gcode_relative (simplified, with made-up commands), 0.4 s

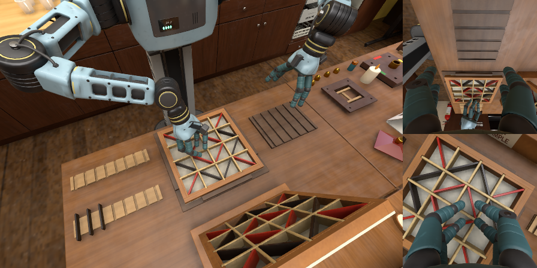R 476 -102 72, 33 20 -92, 52 -85 0, 15, tips 19 -16 131, 19 16 131, -19 16 131, -19 -16 131. L 448 232 172, 0 -30 -95, 100 0 0, 112, tips 19 66 131, 19 -66 131, -19 -66 131, -19 66 131. Base. Camera 767 -214 622, -51 22 -83, 42 91 -1

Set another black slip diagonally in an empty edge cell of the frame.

T1 G91 G1 X19.2 Y-91.9 Z0.2 A0.0 B0.3 C-8.2 S14.9
T2 G91 G1 X-0.1 Y-0.3 Z0.1
